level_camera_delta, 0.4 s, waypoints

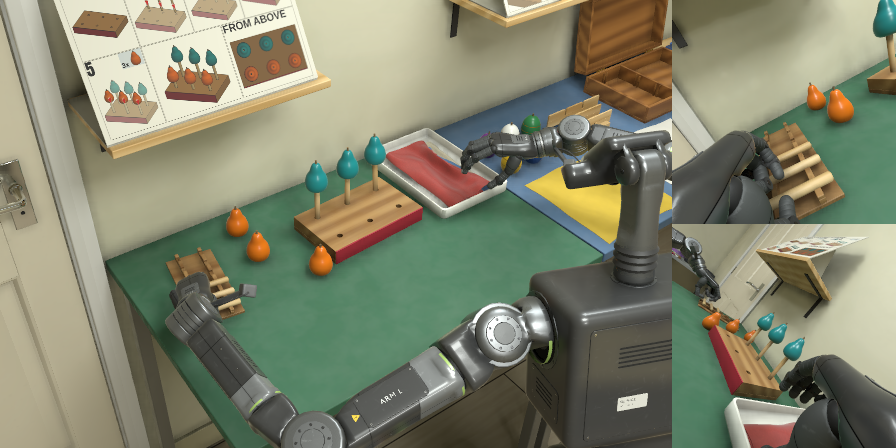R 322 988 1415, -58 82 3, -82 -58 0, 62, tips 15 8 124, 21 85 125, 4 85 125, -13 86 121, -27 88 109. L -242 1057 1070, 13 90 41, 42 32 -85, 9, tips 17 -30 106, 18 -64 107, 6 -43 74, -10 -40 66, -21 -39 60. Base. Camera 1083, 0 62 78, 100 0 0

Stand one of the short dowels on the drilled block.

R500500500500500500501t500499500i500500500m500500500l500500500 L499517501500500500499t500500499i500500500m500500500r500500500l500500500 B500500500
